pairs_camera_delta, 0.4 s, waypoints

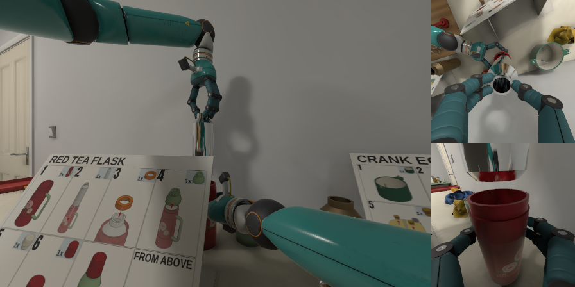R -32 174 431, -50 20 84, 86 -1 52, 70, tips 0 -47 145, 12 40 146, -12 40 146. L -39 -89 433, 0 100 0, -75 0 66, 28, tips 0 22 144, 12 -23 146, -12 -23 146. Base. Head 41 0. Camera 291, 0 -100 0

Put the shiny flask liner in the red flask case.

R: position x=+1 y=+2 z=+1 rotation rx=-0.7 ry=+0.6 rz=-0.2 grip=-14 thumb thumb_x=+0 thumb_y=+32 thumb_z=-5 index index_x=+0 index_y=-25 index_z=-6 middle middle_x=+0 middle_y=-25 middle_z=-6 | L: position x=+2 y=+9 z=+2 rotation rx=-0.5 ry=+0.0 rz=-0.1 grip=-15 thumb thumb_x=+0 thumb_y=-24 thumb_z=-10 index index_x=+0 index_y=+21 index_z=-7 middle middle_x=+0 middle_y=+21 middle_z=-7 | base forward=+0 left=+0 turn_left=+0.0 | head pan=+0.0 tilt=-0.1
